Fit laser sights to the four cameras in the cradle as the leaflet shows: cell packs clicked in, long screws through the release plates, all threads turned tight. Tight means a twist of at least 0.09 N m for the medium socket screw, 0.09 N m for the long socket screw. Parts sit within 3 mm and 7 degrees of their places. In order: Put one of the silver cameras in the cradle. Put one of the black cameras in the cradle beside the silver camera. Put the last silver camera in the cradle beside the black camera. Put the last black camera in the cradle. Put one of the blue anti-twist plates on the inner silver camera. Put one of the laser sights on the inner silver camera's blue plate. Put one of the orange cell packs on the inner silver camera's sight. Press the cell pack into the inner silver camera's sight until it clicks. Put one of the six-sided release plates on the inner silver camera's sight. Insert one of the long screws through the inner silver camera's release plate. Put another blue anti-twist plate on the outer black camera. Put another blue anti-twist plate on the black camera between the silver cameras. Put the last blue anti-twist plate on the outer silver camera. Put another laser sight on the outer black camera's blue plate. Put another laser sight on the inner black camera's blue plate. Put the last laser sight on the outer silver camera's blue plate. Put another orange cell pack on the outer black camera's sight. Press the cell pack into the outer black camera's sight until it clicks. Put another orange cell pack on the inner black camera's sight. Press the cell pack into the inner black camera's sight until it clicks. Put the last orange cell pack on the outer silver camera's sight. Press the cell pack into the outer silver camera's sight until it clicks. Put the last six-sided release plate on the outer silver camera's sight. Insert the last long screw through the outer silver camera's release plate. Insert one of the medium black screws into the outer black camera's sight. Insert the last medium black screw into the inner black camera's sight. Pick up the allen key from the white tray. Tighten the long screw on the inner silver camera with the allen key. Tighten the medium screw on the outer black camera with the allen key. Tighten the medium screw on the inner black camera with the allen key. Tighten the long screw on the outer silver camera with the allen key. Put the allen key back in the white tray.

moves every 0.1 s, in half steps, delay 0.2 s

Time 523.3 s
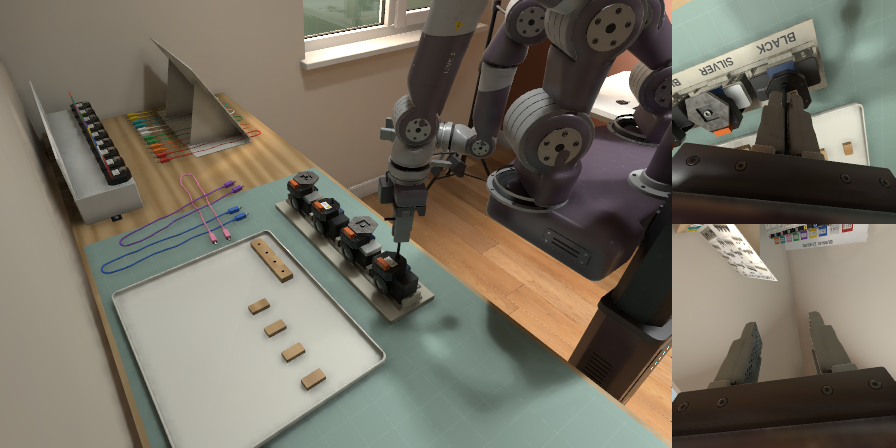C538 R529618493405500530470500405050e594549474 L531628403500600501496501400008e555506402

L502498500500612500500
L502498498500612500500
L502498498500612500500
L502498500500612500500
L502498500500614502500
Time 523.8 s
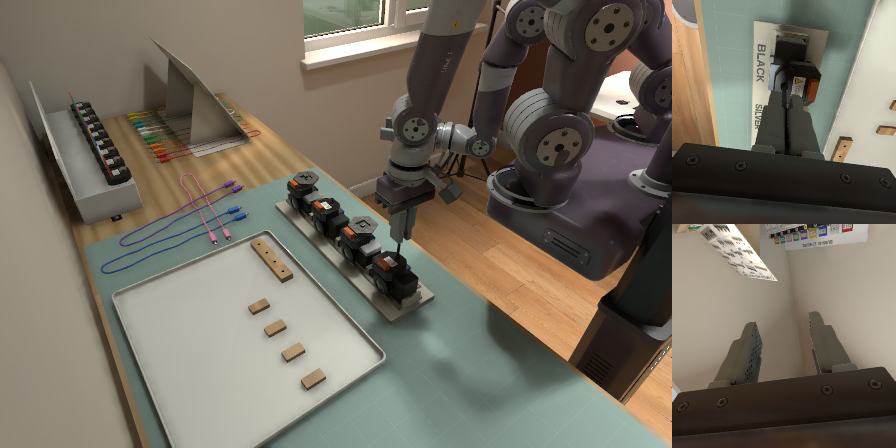C538 R529618493405500530470500405050e594549474 L531628403501600500409501458008e554506402

L502498500500614502500
L502498500500612500500
L504498500500614500500
L504498498500610500500
L504498498500592500500
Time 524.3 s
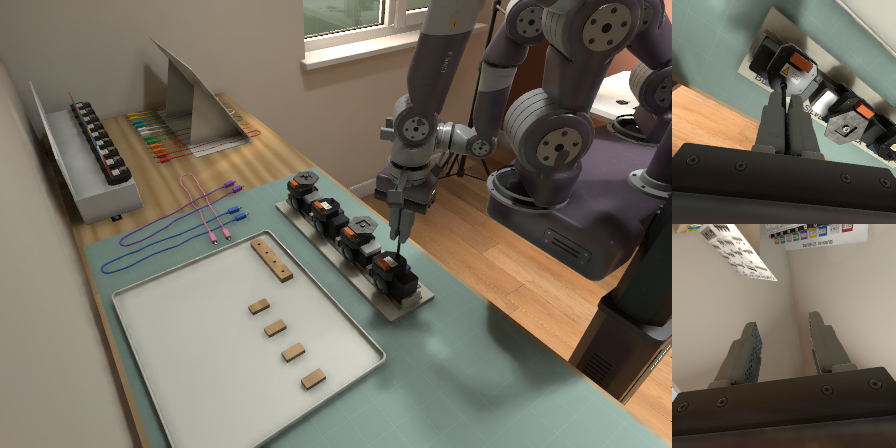C538 R529618493405500530470501405050e594549474 L531628403500600499421500561008e554505402

L502496500500568500500
L502490500500536500500
L502484500500504500500
L504488500500452500500
L502494500500408500500
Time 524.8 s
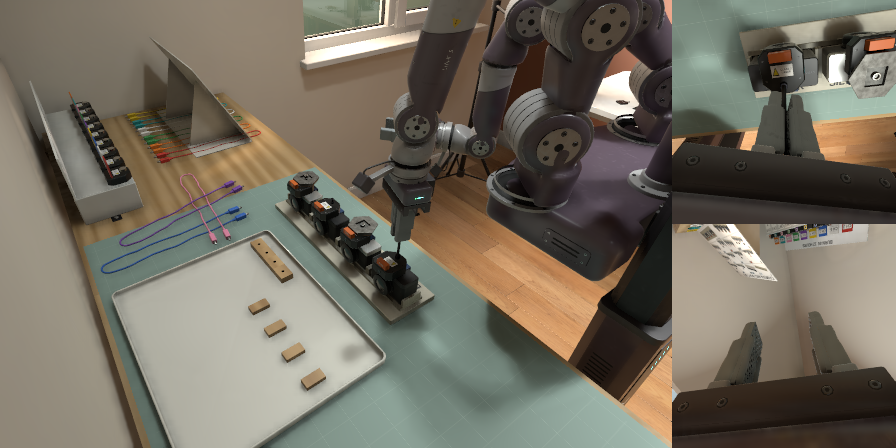C538 R529618493405500530470501405050e594549474 L531627403500600500472500596008e554505402

L502498498500388500500
L502498498500386500500
L502498500500384500500
L504498500500384500500
L504498500500386500500
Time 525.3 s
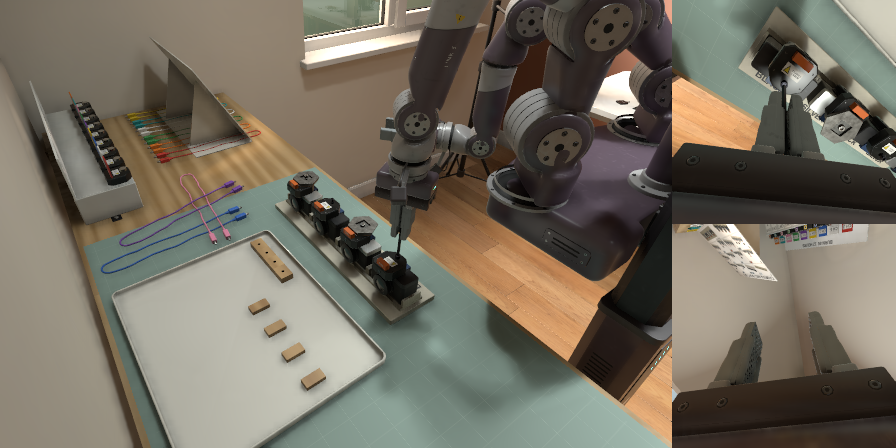C538 R529618493405500530470501405050e594549473 L531626403500600500407500537008e556504402

L502498500500388500500
L502498500500388500500
L502498500500386500500
L502498500500384500500
L504498500500386500500
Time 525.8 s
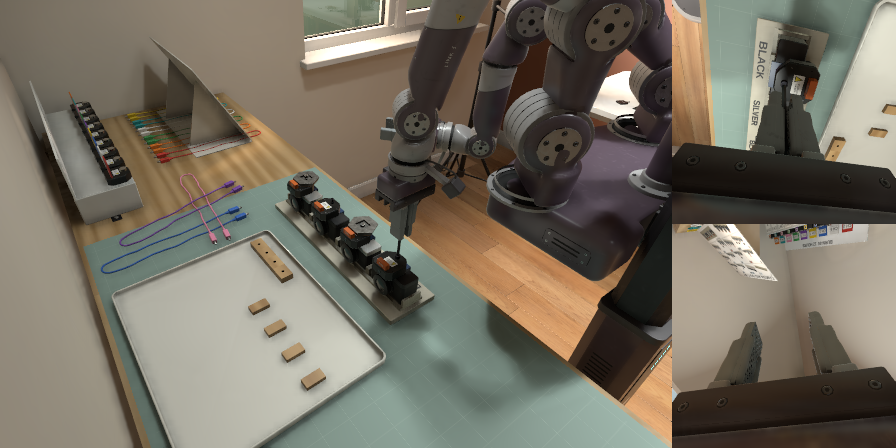C538 R529618493405500530470501405050e594549474 L531626403501600500425500434008e556504402

L504498500500386500500
L502498500500386502500
L502500498500386502500
L502498498502386500500
L502498500502384500500
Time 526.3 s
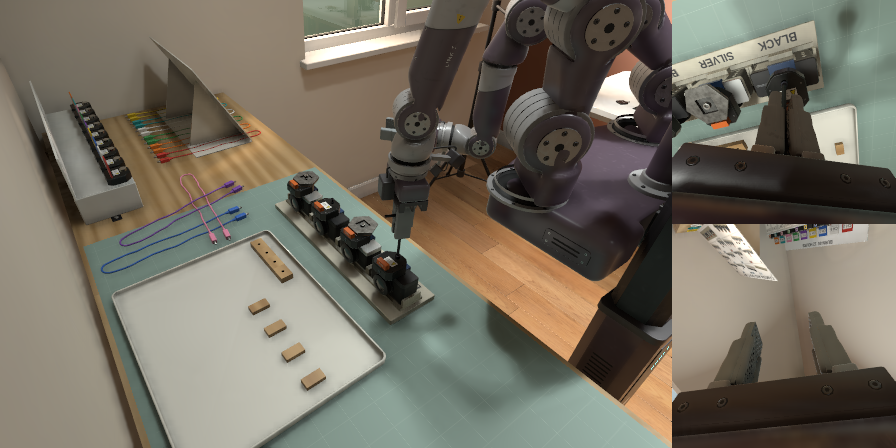C538 R529618493405500530470501405050e594549474 L531626403500600500525500403008e556504402

L502498500500386500500
L502498500500388500500e506502501
L502498500500386500500
L504498500500384500500
L502498500500386502500
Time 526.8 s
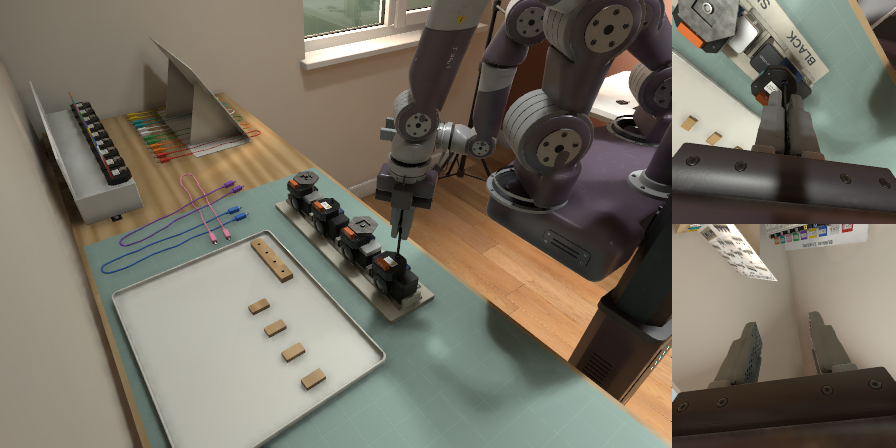C538 R529618493405500530470501405050e594549474 L531627403500600500598500478008e556504402

L502498500500388502500
L504498500500394500500
L502498500500434500500
hold
hold
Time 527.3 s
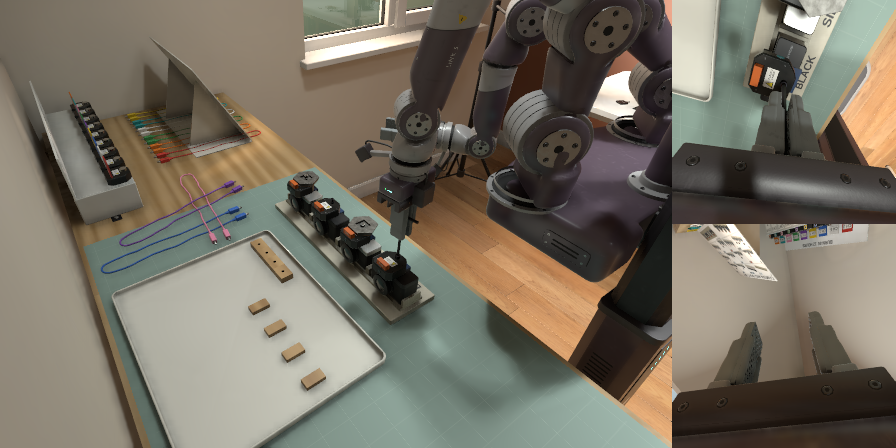C538 R529618493405500530470501405050e595549473 L531626403500600500569500572008e556504402

L504498498500500500500
hold
L502502498
L502504498
L502508500
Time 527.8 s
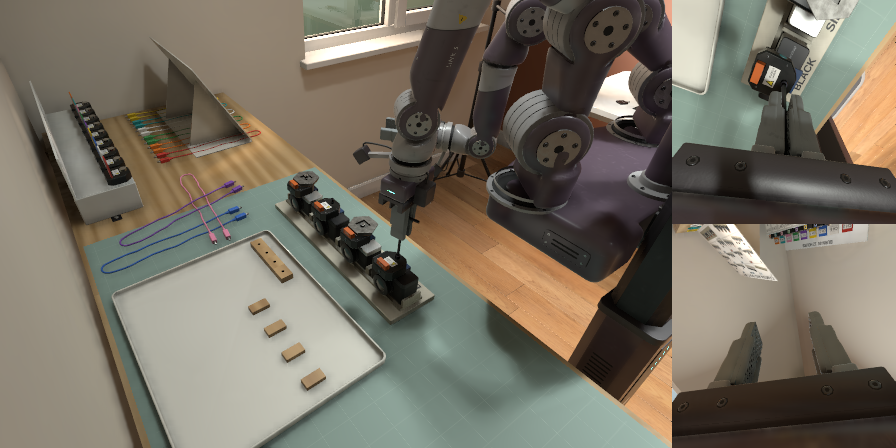C538 R529618493405500530470501405050e595549473 L531627403500600500566500575008e556504402

L502510500
hold
hold
L504498500500526500500
L504498500500556500500
